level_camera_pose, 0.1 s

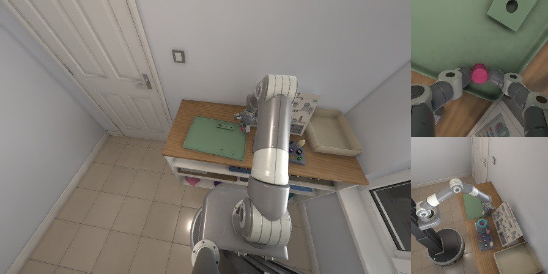R 290 835 652, -1 100 4, -21 -4 98, 20, tips 0 -22 176, 30 125 157, 0 21 178, -30 125 157. Base. Camera 1724, 0 83 56, 100 0 0
R573709413499600504479496598020t500500500i500500500m500500500r500500500 B500500500

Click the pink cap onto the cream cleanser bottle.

R572709413499600504479496598002t500520491i500493506m500469485r500493506
